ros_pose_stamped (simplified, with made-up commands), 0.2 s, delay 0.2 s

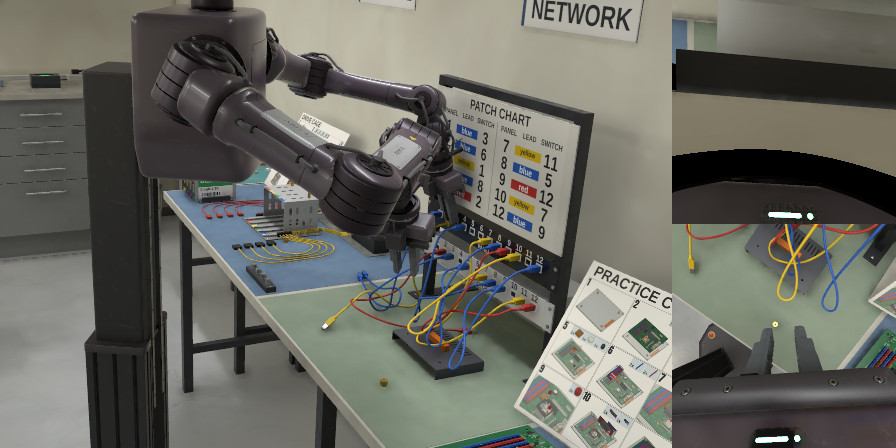R 412 36 264, 14 34 -93, 93 -38 0, 23. L 528 416 250, 31 16 -94, 47 -88 0, 13. Base. Camera 337 -1365 805, -4 95 -31, 100 6 4
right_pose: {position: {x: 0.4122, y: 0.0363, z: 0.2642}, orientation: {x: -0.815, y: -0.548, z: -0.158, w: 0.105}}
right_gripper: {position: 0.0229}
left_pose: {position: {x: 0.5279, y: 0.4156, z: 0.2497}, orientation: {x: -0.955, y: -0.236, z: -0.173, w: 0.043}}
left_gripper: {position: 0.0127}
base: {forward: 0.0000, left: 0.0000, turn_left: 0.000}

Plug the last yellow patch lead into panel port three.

right_pose: {position: {x: 0.4114, y: 0.0364, z: 0.2643}, orientation: {x: -0.814, y: -0.548, z: -0.158, w: 0.105}}
left_pose: {position: {x: 0.5276, y: 0.4147, z: 0.2475}, orientation: {x: -0.958, y: -0.237, z: -0.159, w: 0.040}}
left_gripper: {position: 0.0227}
base: {forward: -0.0003, left: -0.0002, turn_left: 0.001}
